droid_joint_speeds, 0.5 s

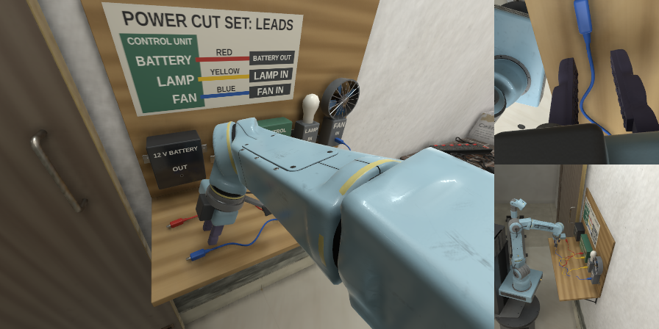R joints 25 -14 52 113 4 93 -125, 268 257 939, -14 30 -94, 89 45 1, 26. Torso joints 249. Base. Head 1 32. Camera 29 186 1258, 85 1 -53, 1 -100 0

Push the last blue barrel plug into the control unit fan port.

[-0.05, 0.07, 0.01, 0.20, 0.35, -0.23, -0.08, 0.64, 0.000, 0.000, 0.000, 0.000, 0.00, 0.00]
